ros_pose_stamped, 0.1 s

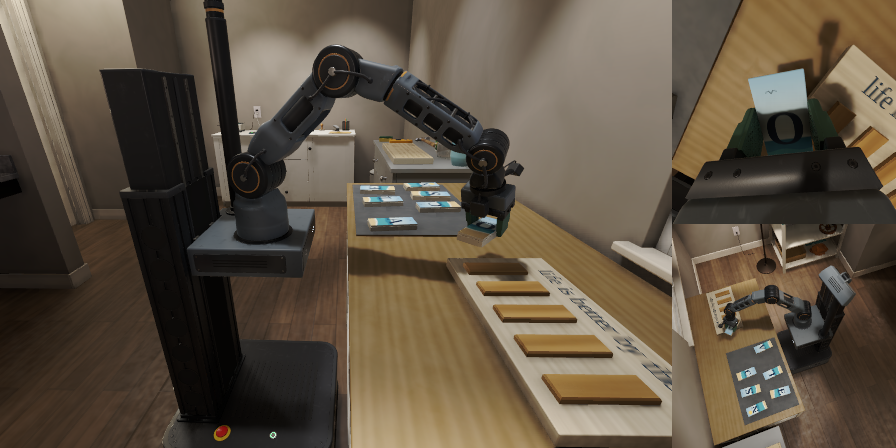R 616 -87 900, 25 26 -93, 72 -69 0, 55. Base. Camera 298 -788 1183, -5 92 -38, 100 5 -1
pose: {position: {x: 0.6157, y: -0.0872, z: 0.8996}, orientation: {x: -0.903, y: -0.387, z: -0.172, w: 0.073}}
gripper: {position: 0.0554}
base: {forward: 0.0000, left: 0.0000, turn_left: 0.000}

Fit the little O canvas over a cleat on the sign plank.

pose: {position: {x: 0.6184, y: -0.1068, z: 0.8995}, orientation: {x: -0.932, y: -0.311, z: -0.180, w: 0.055}}
gripper: {position: 0.0455}
base: {forward: 0.0002, left: 0.0000, turn_left: 0.000}
